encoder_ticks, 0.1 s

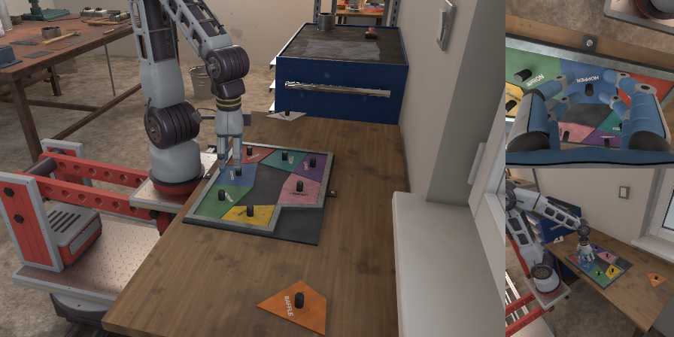R joints 32 -13 139 0 54 -135, 547 -141 848, 0 1 -100, -23 97 0, 40, tips 18 -28 147, 18 28 147, -18 22 146, -18 -22 145. Torso joints 187. Base. Camera 838 -994 1352, -23 83 -50, 97 26 0
2411,1897,3634,2051,2662,507,40,18,-28,147,18,28,147,-18,22,146,-18,-22,145,187,0,0,2048

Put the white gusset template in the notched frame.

2339,1863,3627,2049,2706,580,40,18,-29,147,18,28,147,-18,27,146,-18,-27,146,187,0,0,2048
